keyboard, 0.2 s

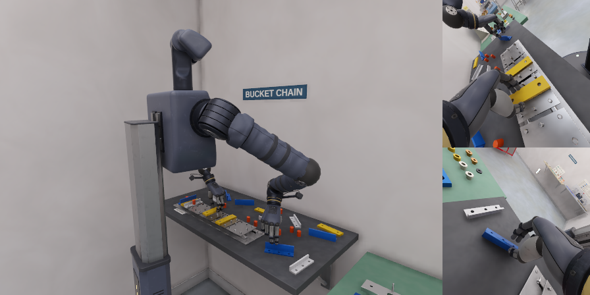R 208 564 971, -2 100 -5, -33 -6 -94, 19, tips 15 30 125, 23 64 125, 6 64 126, -10 40 66, -22 39 59. L -41 560 1292, 1 100 -1, -66 1 75, 28, tips 16 -25 124, 23 -68 125, 6 -68 125, -10 -43 56, -22 -42 51. Base. Camera 617, 0 18 98, 100 2 0

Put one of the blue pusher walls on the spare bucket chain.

R> f2 x1 L> x14
